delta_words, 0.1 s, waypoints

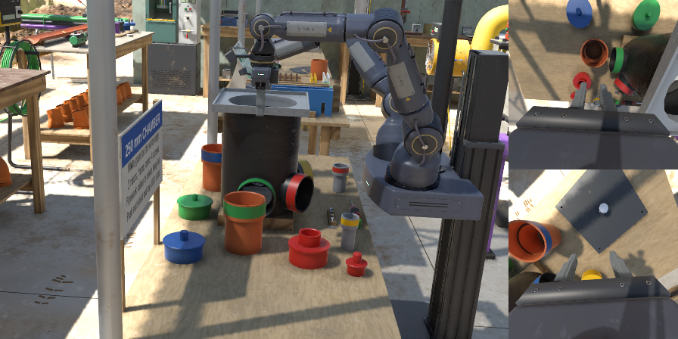R 26 500 2301, -8 99 11, 58 -4 82, 61. L 32 344 1629, 1 100 0, 7 0 100, 25. Base. Camera 1420, 1 30 95, 100 -4 0

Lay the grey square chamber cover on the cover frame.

R left 12 down 84 away 59 tipaway 5 cw 6 tipleft 8 L away 1 ccw 1 B500501501
